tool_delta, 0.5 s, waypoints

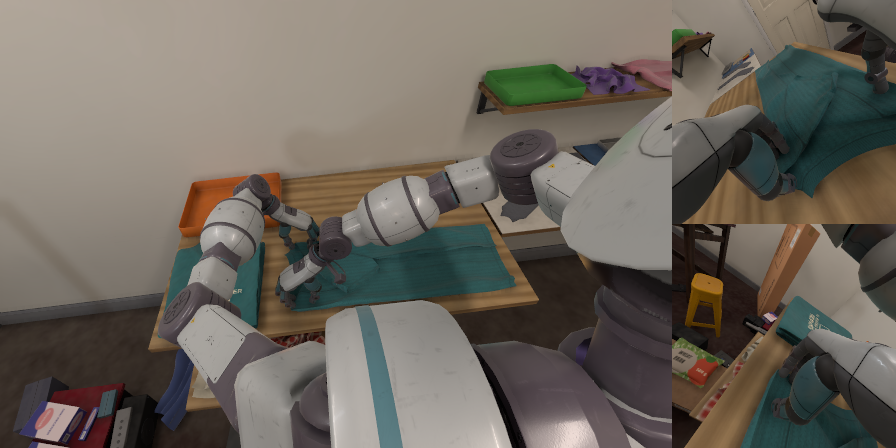R -154 855 553, 1 100 1, -99 1 -11, 38, tips 21 29 153, 30 87 154, 6 87 155. L -173 854 768, -2 100 0, -100 -2 -9, 38, tips 22 -29 153, 30 -87 155, 6 -87 154. Base. Camera 1660, -5 71 71, 100 6 0

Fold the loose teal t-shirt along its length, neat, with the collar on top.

R500500505500500500499t500500500i501501500m500500500 L500500506500499499499t500500500i500500500m500500499
